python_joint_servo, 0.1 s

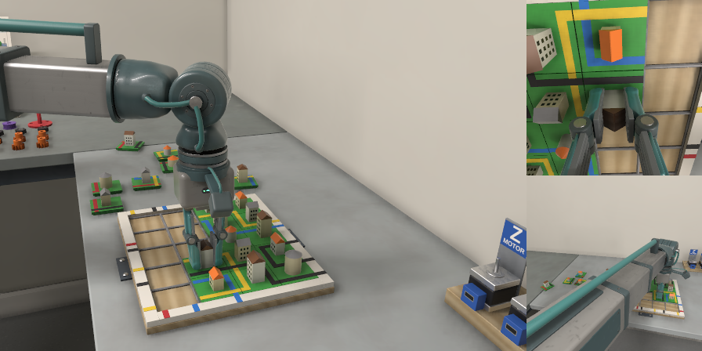R joints 23 88 106 106 0 -88 67, 669 -259 36, 0 0 -100, -100 -1 0, 17. Torso joints 594. Base. Camera 522 -851 404, 34 86 -38, 93 -35 2
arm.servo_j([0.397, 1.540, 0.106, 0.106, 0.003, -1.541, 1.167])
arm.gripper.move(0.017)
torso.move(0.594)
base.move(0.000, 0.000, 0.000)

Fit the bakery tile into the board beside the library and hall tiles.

arm.servo_j([0.397, 1.539, 0.106, 0.106, 0.003, -1.540, 1.167])
arm.gripper.move(0.036)
